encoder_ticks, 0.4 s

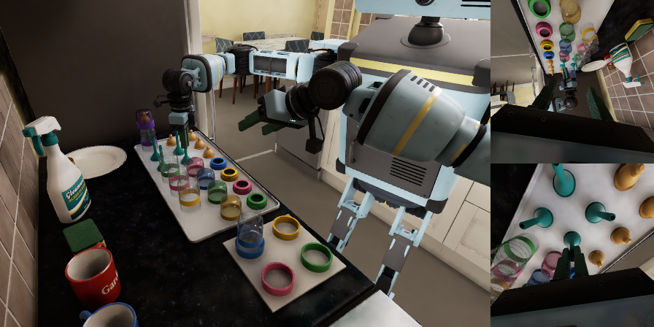R joints 108 83 -94 97 -90 87 -114, 416 -532 76, 0 0 -100, -79 -62 -1, 9. L joints 108 9 -76 93 -88 51 151, 449 -181 258, 7 -80 -60, 91 -20 37, 58. Torso joints 473. Base. Camera 881 215 516, -61 -60 -52, -71 71 1
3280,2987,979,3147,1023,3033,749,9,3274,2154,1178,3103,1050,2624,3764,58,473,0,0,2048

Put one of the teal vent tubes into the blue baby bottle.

3312,2985,1017,3159,1036,3102,752,6,3274,2155,1178,3104,1050,2623,3764,58,473,0,0,2048
